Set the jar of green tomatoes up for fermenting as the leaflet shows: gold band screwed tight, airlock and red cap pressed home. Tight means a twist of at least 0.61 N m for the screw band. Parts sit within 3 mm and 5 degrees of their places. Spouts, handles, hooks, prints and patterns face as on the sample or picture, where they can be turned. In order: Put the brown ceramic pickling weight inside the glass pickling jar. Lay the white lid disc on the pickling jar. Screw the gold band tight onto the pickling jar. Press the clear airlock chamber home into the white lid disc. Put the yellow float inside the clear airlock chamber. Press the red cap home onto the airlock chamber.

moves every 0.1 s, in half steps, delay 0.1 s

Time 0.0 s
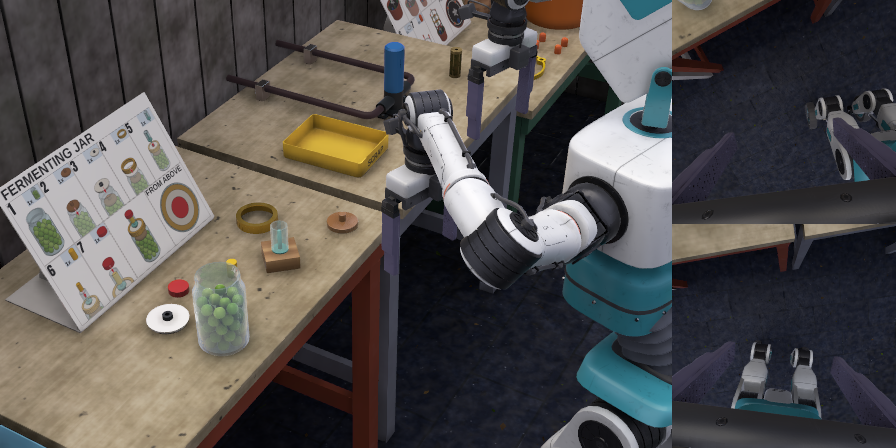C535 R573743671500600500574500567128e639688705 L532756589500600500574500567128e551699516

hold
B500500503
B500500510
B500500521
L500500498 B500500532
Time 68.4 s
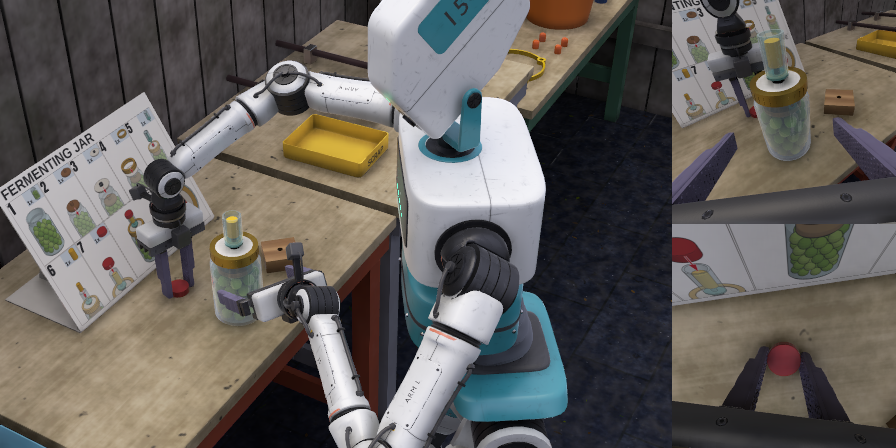C535 R416827654500600500573500568042e475734693 L459796619455545577586500550128e512787499

R492456462
R487444437
R486436423e483470443
R490434418e485468439
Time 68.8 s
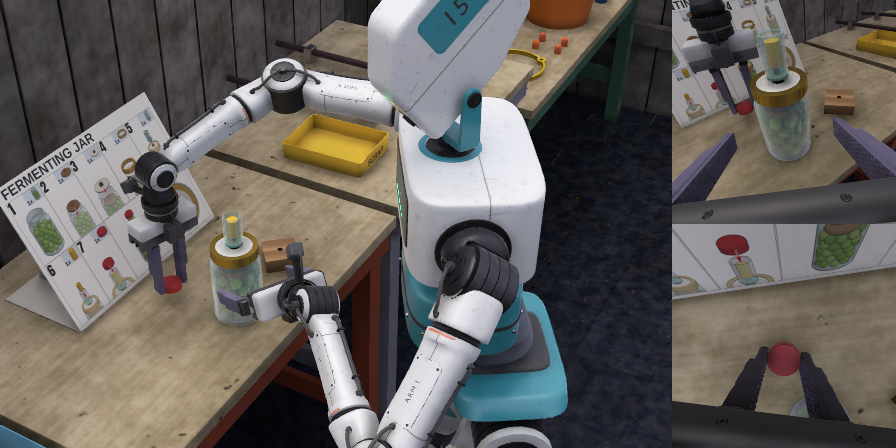C535 R413815642500600500573500568042e472729684 L459796619455545577586500550128e512787499

R494430420e489470443
R500428424e493468446
R508424429
R515418437
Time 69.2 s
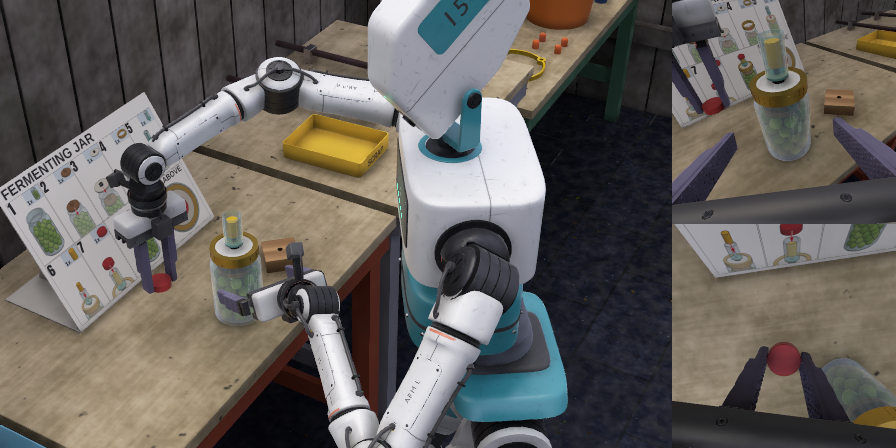C535 R413799625500600500573500568042e471721672 L459796619455545577586500550128e512787499

R527414450
R538412466
R551414489e519444521
R561418509e524442539
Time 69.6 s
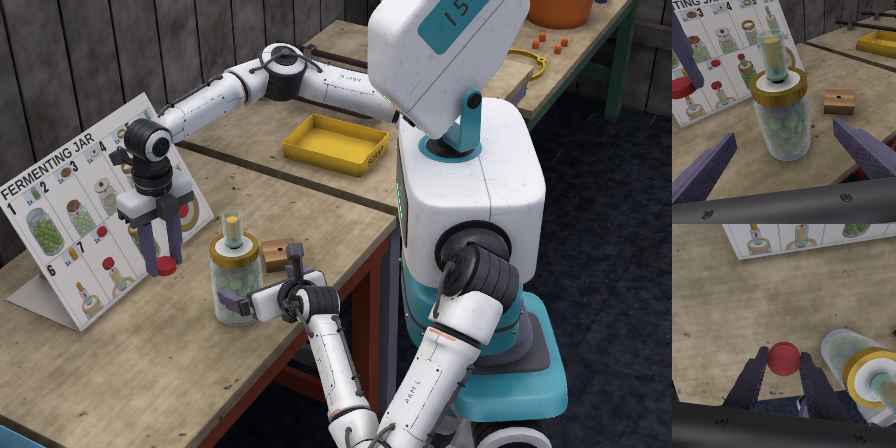C535 R421780617499600500573501568042e473710672 L459796619455545577587500550128e512787499

R568430530e529450561
R573440546e534460572
R573456560e538472580
R572470566e542482582
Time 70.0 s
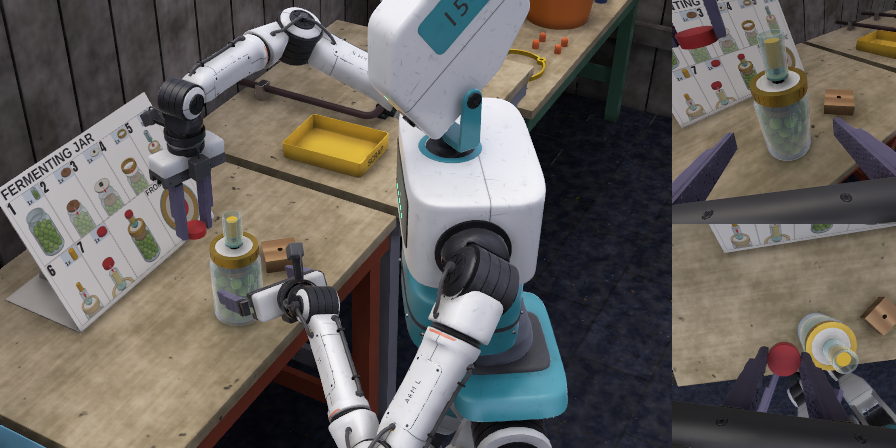C535 R437766626499600500573501568042e481701688 L459796619455545577587500550128e512787499

R561490563e538492574
R549506553
R530516534
R513520517
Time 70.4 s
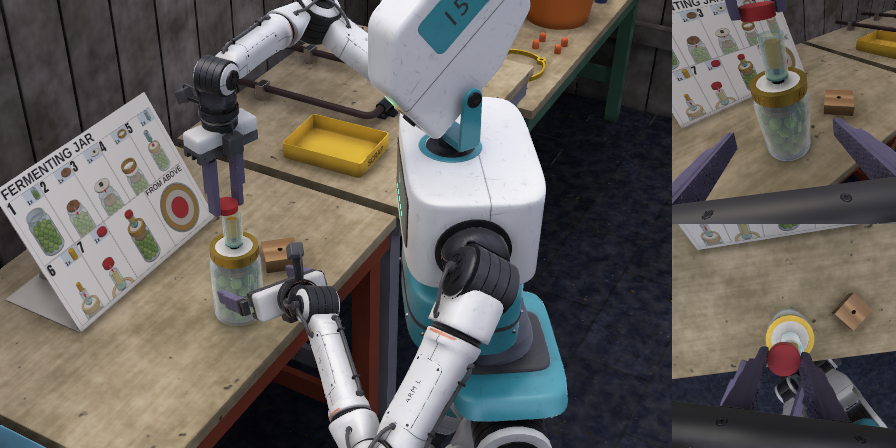C535 R448766637499600500573501568042e488701701 L459796619455545577587500550128e512787499

R504514506
hold
hold
R500504500500510500500
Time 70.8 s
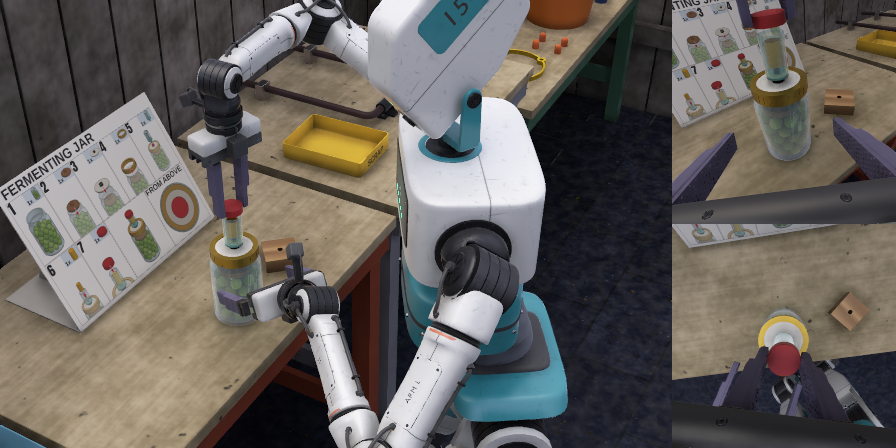C535 R448768638500600500573500568042e488701702 L459796619455545577586500550128e512787499

R500510500500520500500
R500512500500526500500
R500512500500528500500
R500512500500528500500
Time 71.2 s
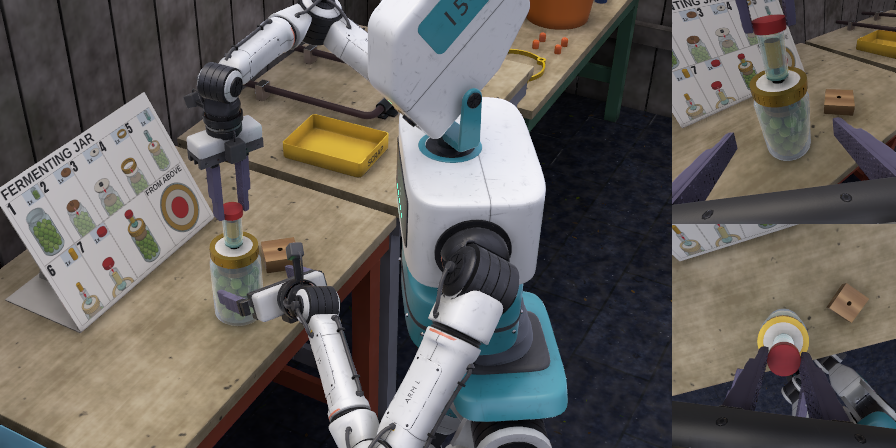C535 R448770638500600500584500554042e488702702 L459796619455545577586500550128e512787499

R500512500500526500500
R500512500500524500500
R500508500500518500500e504494498
R500504500500510500500
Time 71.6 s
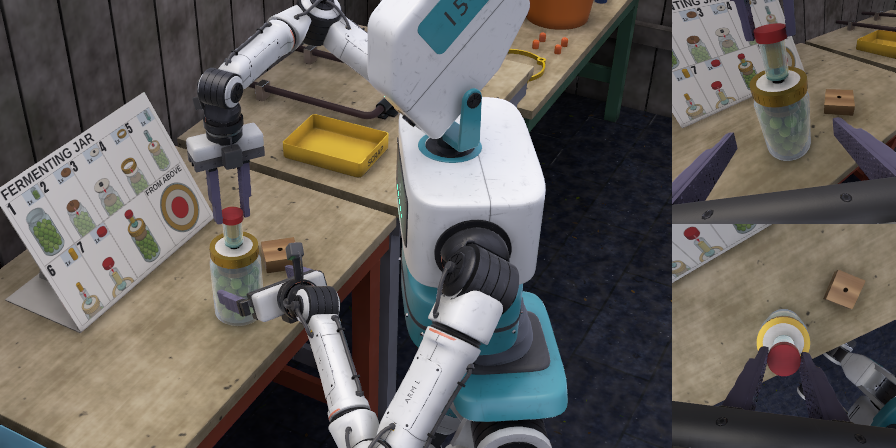C535 R448772638500600500592500538042e488701702 L459796619455545577586500550128e512787499

hold
hold
hold
R500508500
R500516500
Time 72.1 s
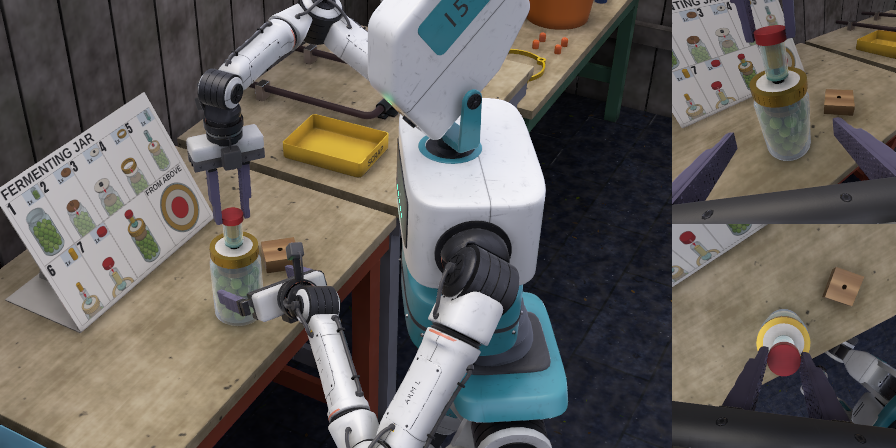C535 R448772638500600500593500537042e488701701 L459796619455545577587500550128e512787499

R500524500
R500532500
R500536502
R500538502
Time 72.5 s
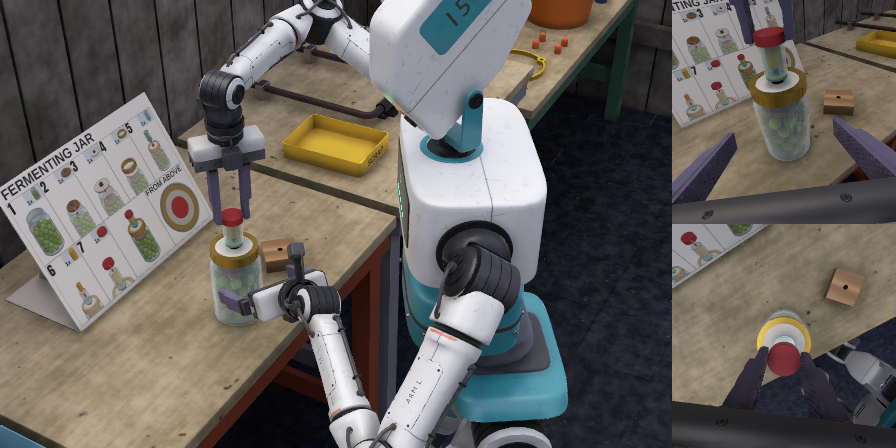C535 R448773638499600500593501537042e488701702 L459796619455545577587500550128e512787499

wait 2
R500526502
R500514502
R500504500
R500496500
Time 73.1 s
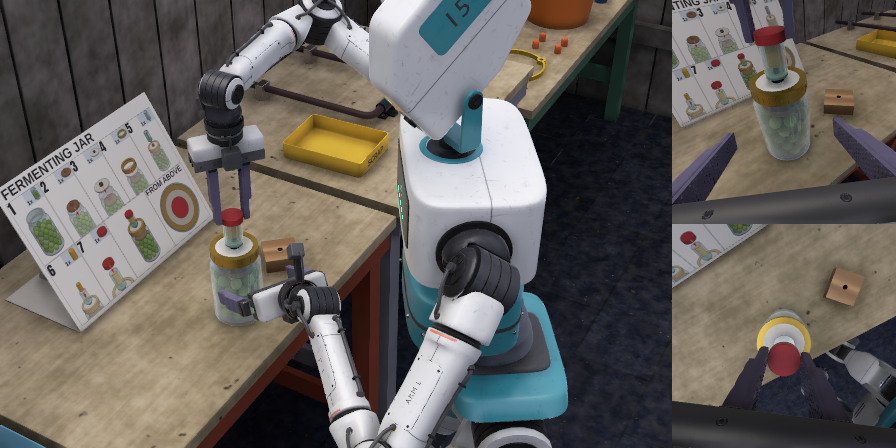C535 R448773638500600500593500537042e488702702 L459796619455545577586500550128e512787499

R500494500
hold
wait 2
R500494500500500500513
hold
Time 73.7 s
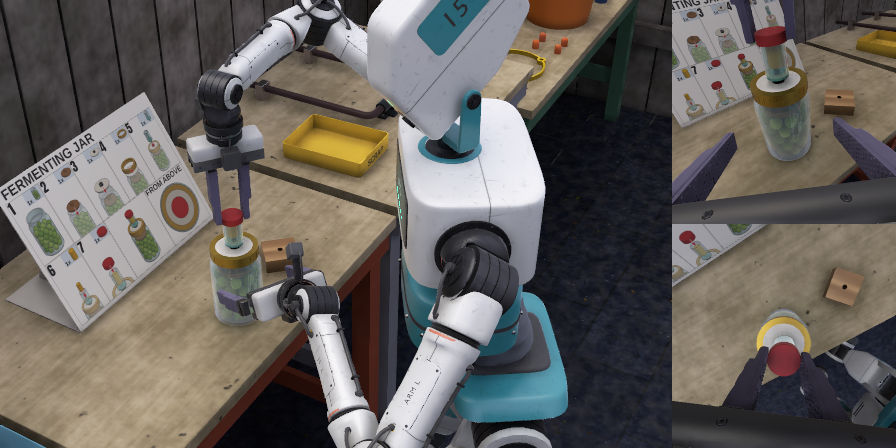C535 R448773638500600500593500537042e488702702 L459796619455545577586500550128e512787499

hold
hold
hold
hold
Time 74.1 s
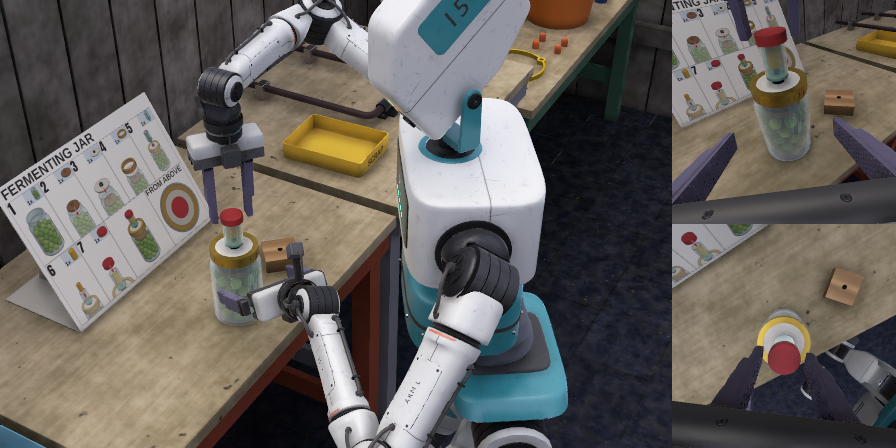C535 R448772638500600500593500537055e488701702 L459796619455545577586500550128e512787499

hold
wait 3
R500488500500500500540
R502472502500500500540
R505460510500500500540
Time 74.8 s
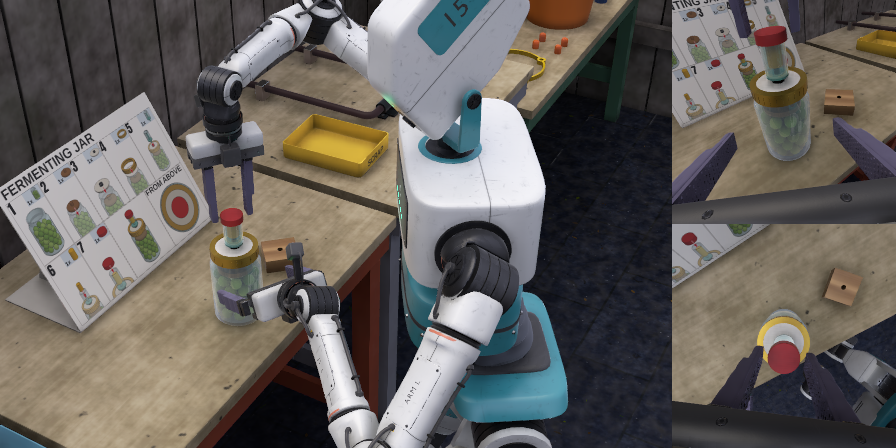C535 R448769638500600500593500537055e489700702 L459796619455545577586500550128e512787499

R505456524500500500540
R511454548500500500540e532486532
R518456565500500500540e543490546
R520464567500500500533
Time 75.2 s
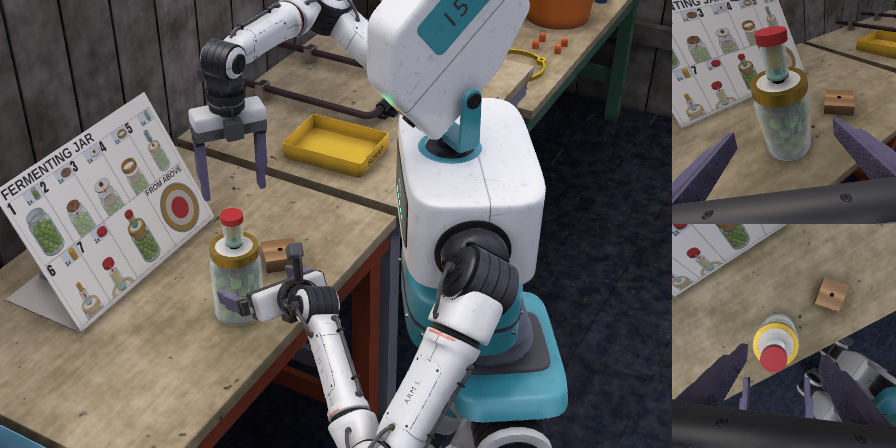C535 R451759648499600500593501537095e495698708 L459796619455545577587500550128e512787499

R515474557
R510484540
R507490522
R503496510
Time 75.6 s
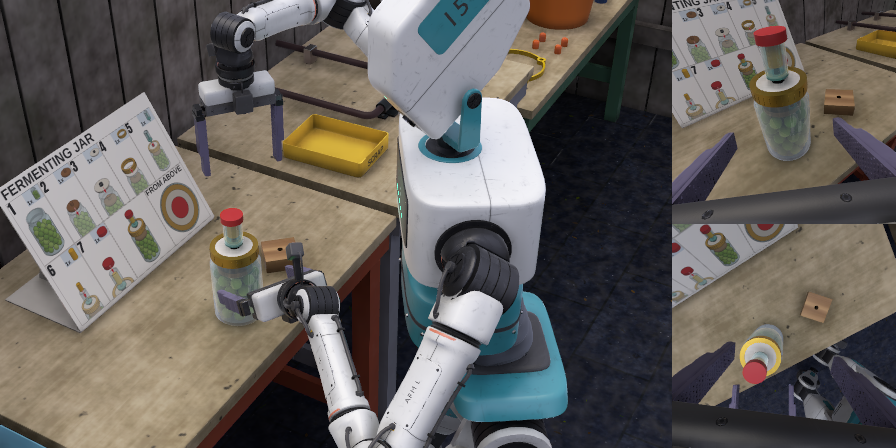C535 R453755657499600500593501537128e501699715 L459796619455545577587500550128e512787499

hold
hold
R500500500
hold
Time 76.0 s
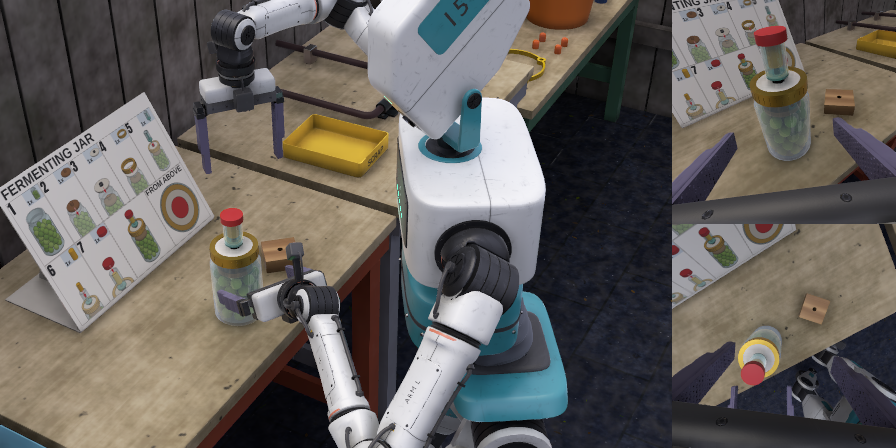C535 R453754657500600500593500537128e501699715 L459796619455545577586500550128e512787499

hold
hold
hold
hold
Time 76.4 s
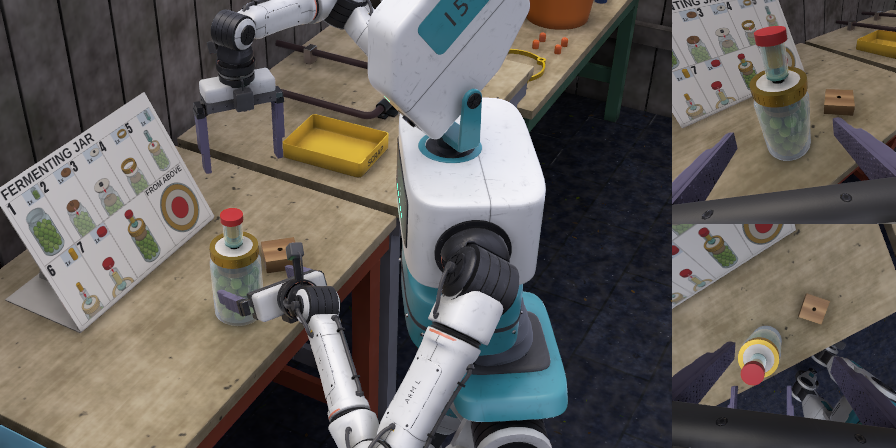C535 R453754657500600500593500537128e501699715 L459796619455545577586500550128e512787499

hold
hold
hold
hold
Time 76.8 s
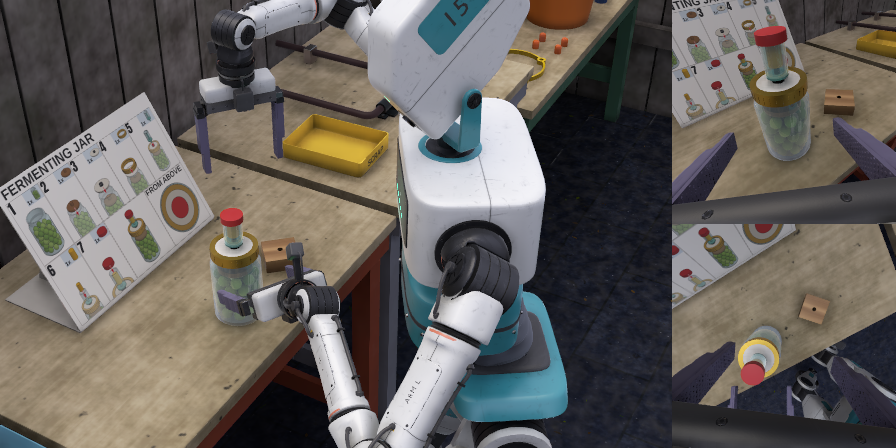C535 R453754657500600500593500537128e501699715 L459796619455545577586500550128e512787499

done
